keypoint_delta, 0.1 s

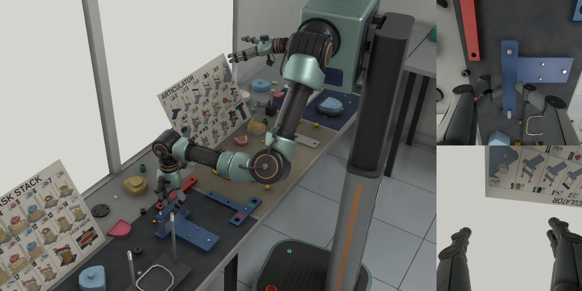R 81 884 1848, -89 25 38, -36 12 -93, 126, tips 0 -75 146, 12 74 147, -12 74 147. L -147 1117 1206, 0 100 -1, 79 -1 -61, 19, tips 0 19 145, 12 -18 145, -12 -17 146. Base. Camera 2019, 0 59 81, 100 0 0

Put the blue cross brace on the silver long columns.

R500500500 L500505500488500509511500491t500489496i500506498m500509496 B500500500
